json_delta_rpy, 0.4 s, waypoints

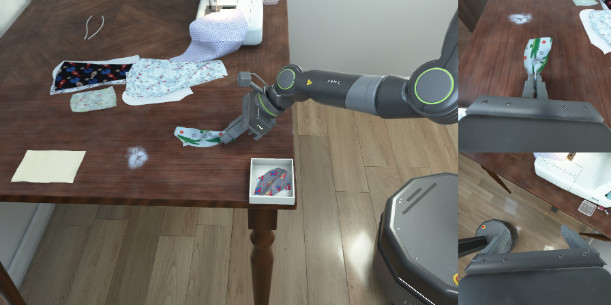R 619 0 995, 1 43 -90, 98 -16 -7, 110. L 422 622 766, 50 52 -69, 72 -69 0, 4. Camera -195 1112 1464, 56 -45 -69, -66 -75 -4

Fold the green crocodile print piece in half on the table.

{"right": {"position": {"x": 0.0, "y": 0.1, "z": -0.1}}, "left": {"position": {"x": 1.7, "y": -2.1, "z": 12.5}, "rotation": {"roll": 5.7, "pitch": 5.8, "yaw": -1.2}, "grip": 0.06}}
